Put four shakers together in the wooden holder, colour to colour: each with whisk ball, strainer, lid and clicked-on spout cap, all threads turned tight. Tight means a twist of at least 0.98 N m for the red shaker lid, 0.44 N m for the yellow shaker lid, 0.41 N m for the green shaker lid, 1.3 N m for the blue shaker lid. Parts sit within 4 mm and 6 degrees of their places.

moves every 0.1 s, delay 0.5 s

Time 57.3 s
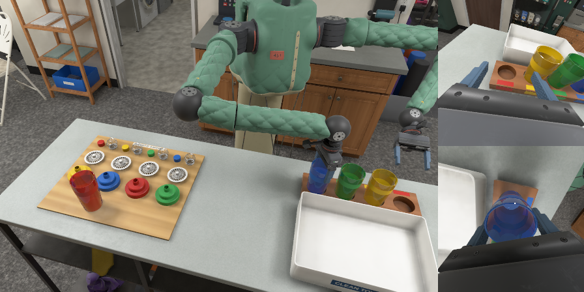C543 R602719450500600500484500599084e477653472 L687711451476534409403500525092e771650597

R499499500
hold
R498496501
R498488502
R498478501
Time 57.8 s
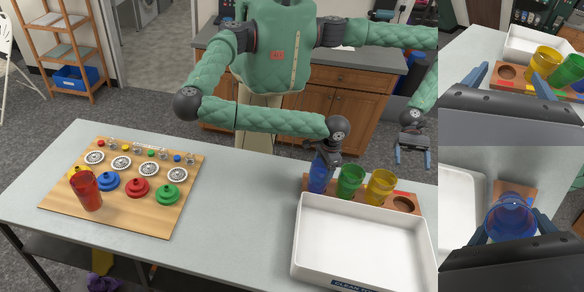C543 R602720450500600500484500599097e477654472 L687711451476534409403500525092e771650597

R496469501
R492465500e497484501
R478469499e487484505
R464478498500500500508
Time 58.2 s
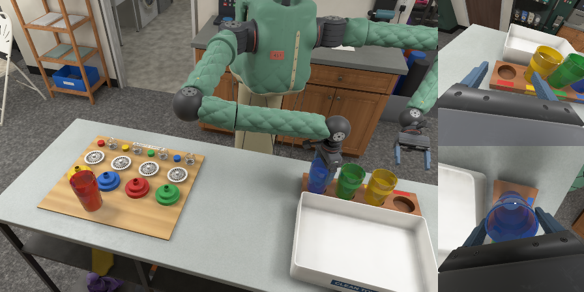C543 R602719450500600500484500599097e477653472 L687711451476534409403500525092e771650597

R452488497
R448495496
R445498496
R447498497
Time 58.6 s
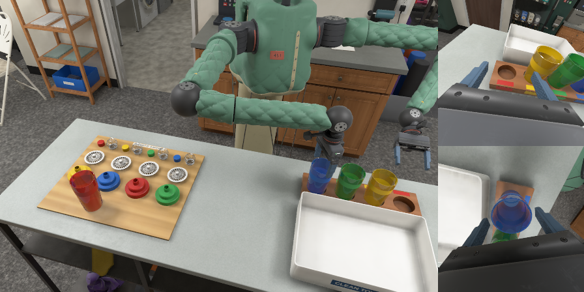C543 R600706450500600500484500599097e473645473 L687711451476534409403500525092e771650597

R448498497e463500522
R446498496
R447498497
R446499496
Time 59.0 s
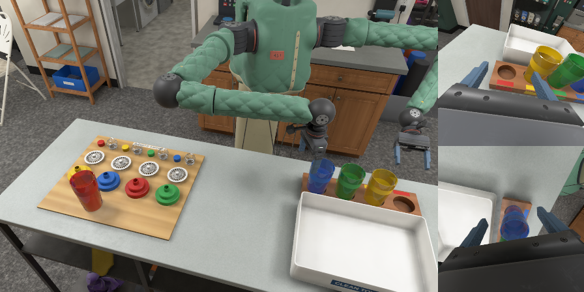C543 R579702448500600500484500599105e453645482 L687711451476534409403500525092e771650597

R445499496
R447499496e470501527
R446498496e473499527
R446498496
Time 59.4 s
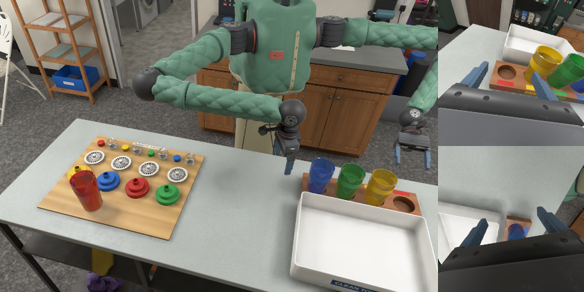C543 R556701446500600500484500599105e435645494 L687711451476534409403500525092e771650597

R446498497
R447498497
R447499496
R448499496e482502525
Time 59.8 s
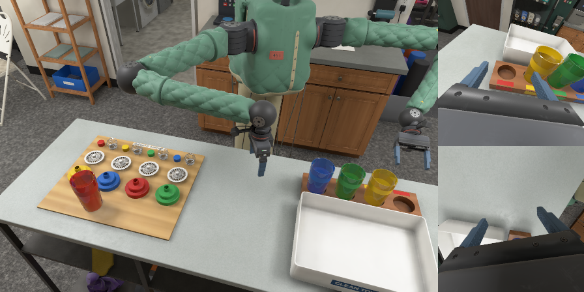C543 R533701444500600500484500599105e420646508 L687711451476534409403500525092e771650597

R447498496e483500525
R446498496e485499525
R448498497
R449497497
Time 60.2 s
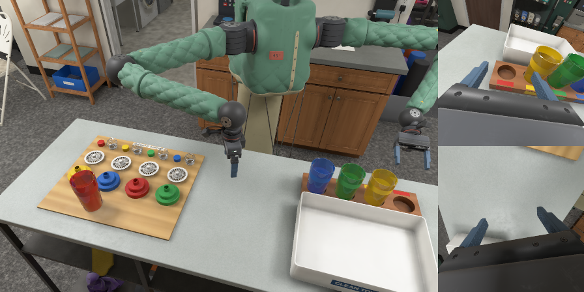C543 R509701443500600500484500599105e408648523 L687711451476534409403500525092e771650597

R447497496
R446499496
R448498496
R449498497
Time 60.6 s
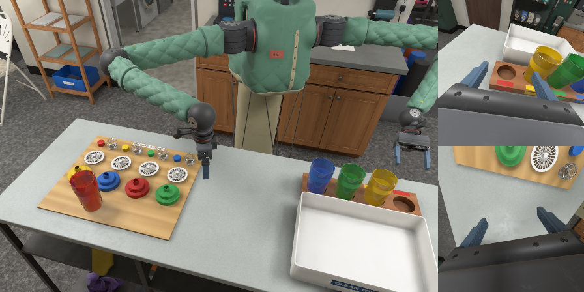C543 R485701440500600500484500599105e399648536 L687712451476534409403500525092e771651597

R447498497
R447498497
R449497496e497499509
R448497496e498498506
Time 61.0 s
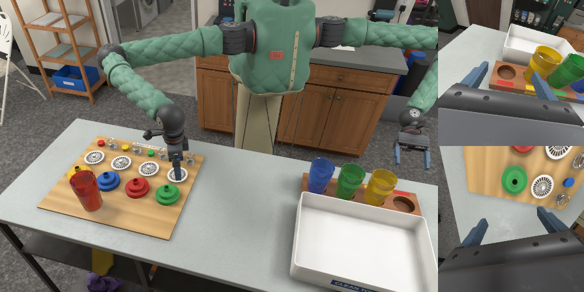C543 R462701438501600500484500599105e394650547 L686711451476534409403500525092e771651597

R449497496e499499504
R448498497e499501503
R448498497e500500501
R447497497
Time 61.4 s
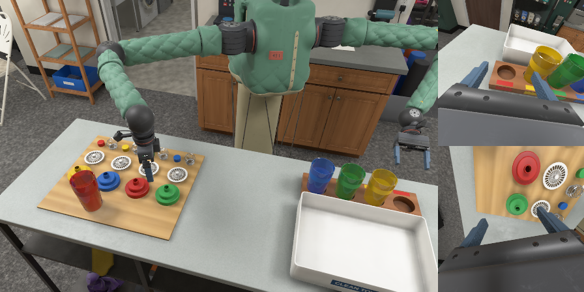C543 R439701437501600500484500599105e391650555 L686711451476534409403500525092e771650597

R449497497
R450498497
R457500497
R465501498
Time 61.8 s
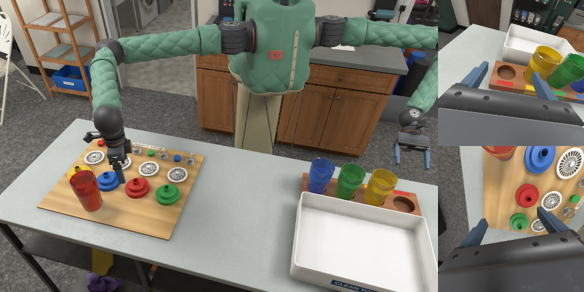C543 R416700435501600500484500599105e390650559 L686711451476534409403500525092e771650597

R476503499
R486505500
R495503500
hold
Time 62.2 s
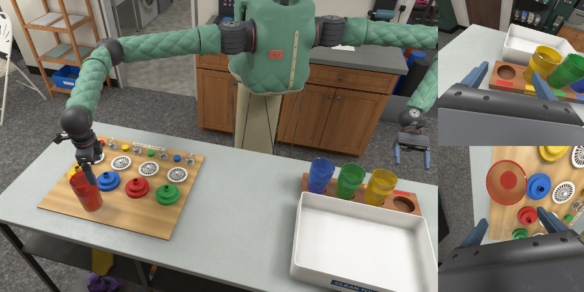C543 R393700433501600500484500599105e389650560 L686711451476534409403500525092e771650597

hold
hold
hold
hold
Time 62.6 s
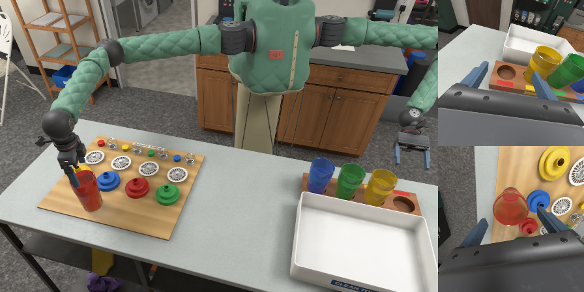C543 R383703432501600500484500599105e390650559 L686711451476534409403500525092e771650597

hold
R503497501
R504497501
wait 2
R502508502
R502518501
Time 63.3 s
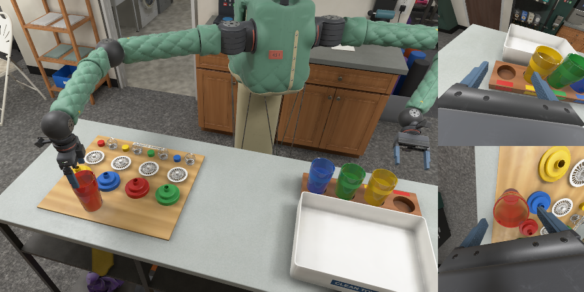C543 R383703432500600500484500599105e390650559 L686711451476534409403500525092e771650597

R502525501
R501527501
R501523501
R501516502
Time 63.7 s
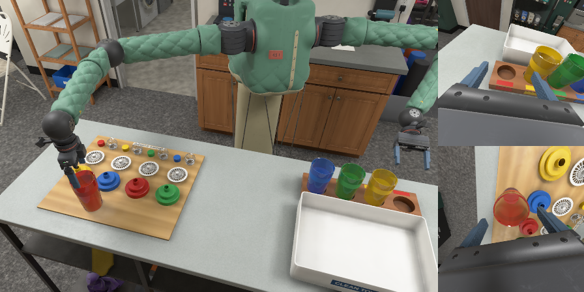C543 R384703432500600500484500599105e390651559 L686711451476534409403500525092e771650597

R501506502
hold
hold
R501497501500500500475
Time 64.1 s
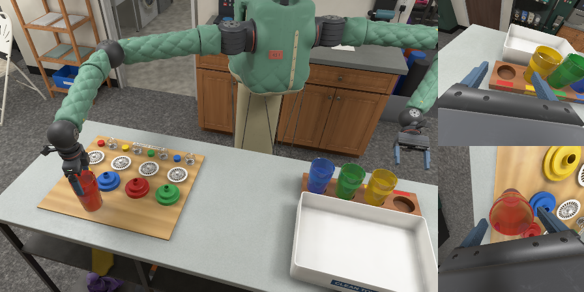C543 R384715432500600500484500599105e390652558 L686711451476534409403500525092e771650597

hold
hold
hold
hold
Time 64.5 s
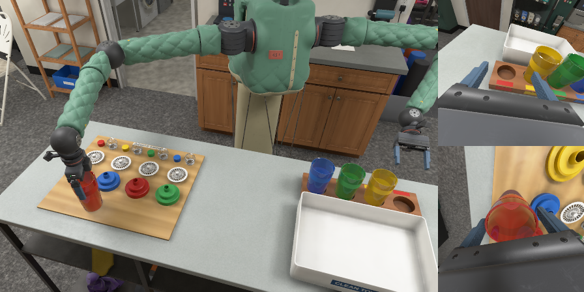C543 R385718432500600500484500599105e390652559 L686711451476534409403500525092e771650597

hold
R501493502500500501496
R501483501
R504470501
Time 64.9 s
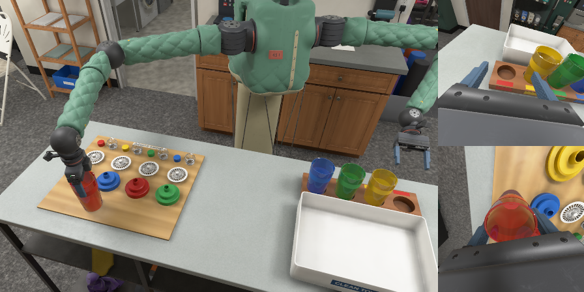C543 R385718432500600500484500599083e390652558 L686711451476534409403500525092e771650597

R509458502
R519454502
R530457501
R540465500
R547473500
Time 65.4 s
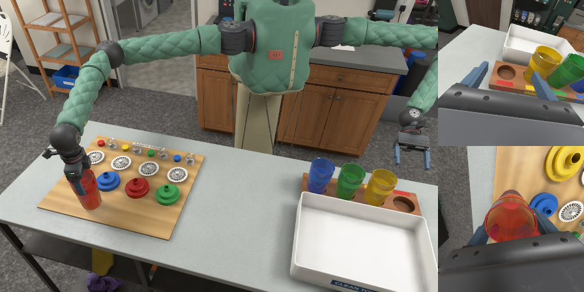C543 R385712432500600500484500599083e390652559 L686711451476534409403500525092e771650597

R550481501
R551486501
R552490502500500499500
R553492502
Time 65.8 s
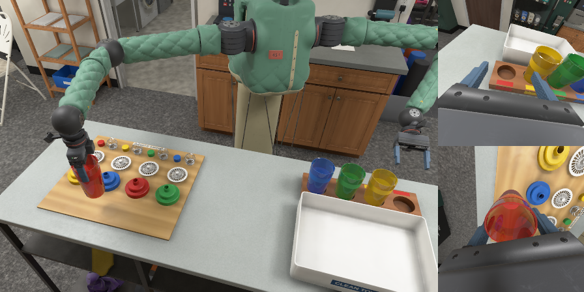C543 R397694432499600500484500599083e390650558 L686711451476534409403500525092e771650597

R553493501
R554494501
R555494501
R553493501
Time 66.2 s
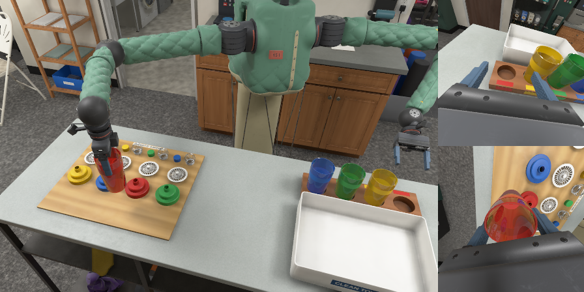C543 R419689431499600500484500599083e391650554 L686711451476534409403500525092e771650597

R553493501
R554494502
R553494502
R554494501e517479471 Le500500494
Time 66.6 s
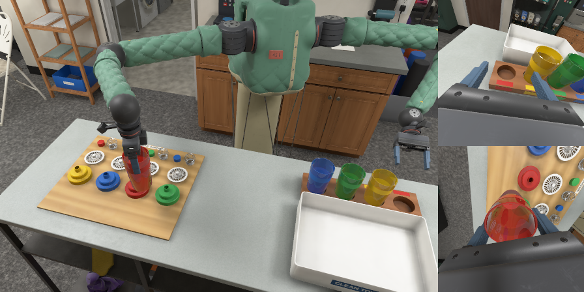C543 R442687431500600500484500599083e394650547 L686711451476534409403500525092e771650597

R552494501e517476472
R557492501
R557493501
R554494501
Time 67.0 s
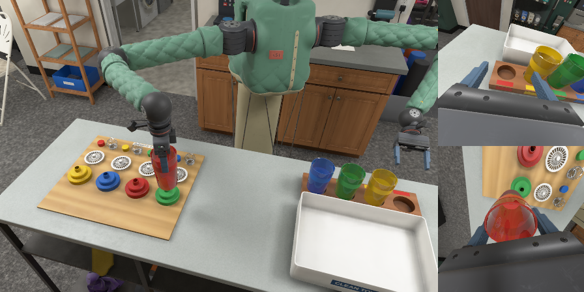C543 R466685431500600500484500599083e399650537 L686711451476534409403500525092e771650597

R553494501
R552494501e528493465
R552494502e529492466
R552494502e531493466
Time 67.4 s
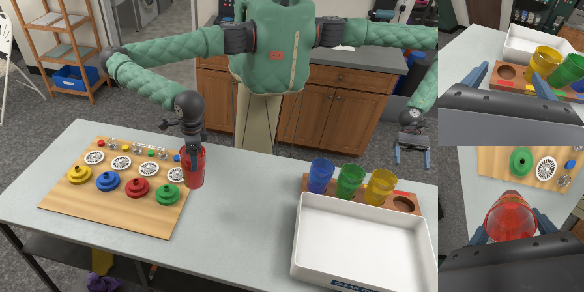C543 R489683431500600500484500599083e406643526 L687711451476534409403500525092e771651597

R552494501
R552494501
R551494501
R552494501
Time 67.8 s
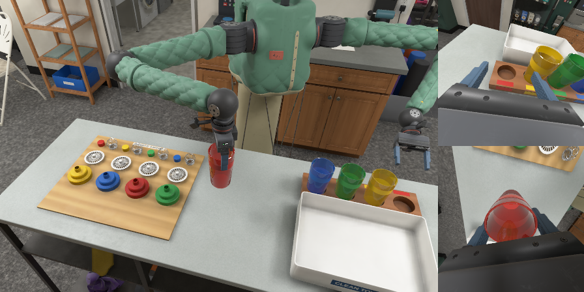C543 R512681431500600500484500599083e416641512 L687711451476534409403500525092e771650597

R551495501e539494470
R551495501
R551493501
R552494502
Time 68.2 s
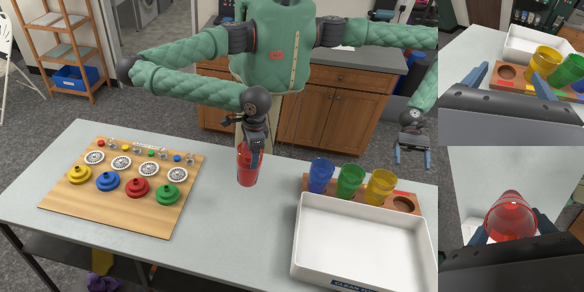C543 R536679430500600500484500599083e430638499 L687711451476534409403500525092e771650597

R552495501
R551495501e548495476
R551494501
R550493501
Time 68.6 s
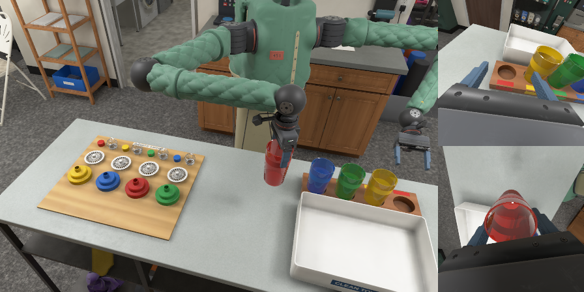C543 R559677430500600500484500599083e446635487 L687711451476534409403500525092e771650597

R550495501
R551494501
R551494501
R552494501e554496488
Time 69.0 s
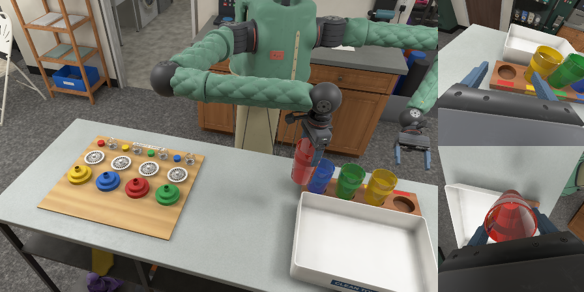C543 R583676430500600500484499599083e465632477 L687711451476534409403500525092e771650597

R551494501
R551493501
R550494501
R551494501
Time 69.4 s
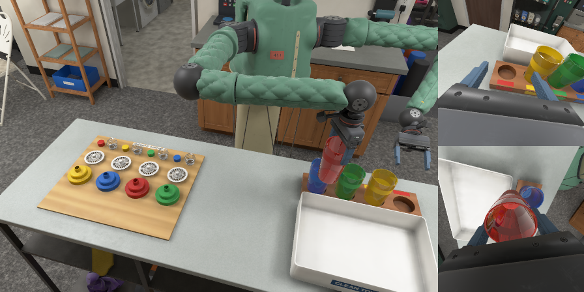C543 R606674430500600501484499599083e486631471 L687711451476534409403500525092e771650597

R551494501
R551494501
R551496502
R550499502
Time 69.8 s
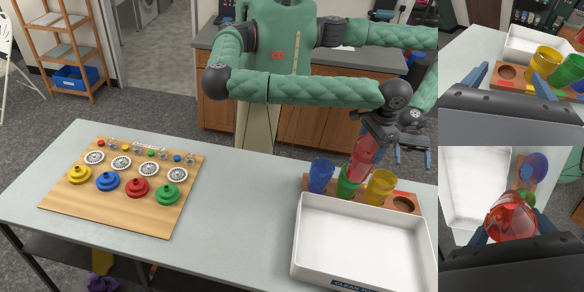C543 R629672430500600501484499599083e508629467 L687711451476534409403500525092e771650597

R549504501
R549511501
R544521501
R535532500
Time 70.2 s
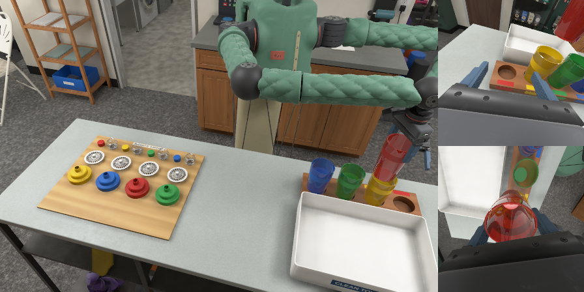C543 R652671429500600501484499599083e531628468 L687711451476534409403500525092e771650597

R523541500
R510546501
R502546501
R499539501
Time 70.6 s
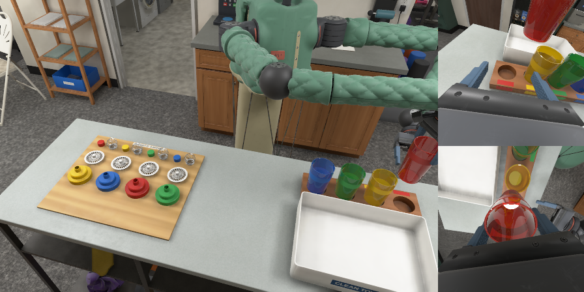C543 R674676429500600501484499599083e553630471 L687711451476534409403500525092e771650597

R499531501
R498520502
R499511502
hold
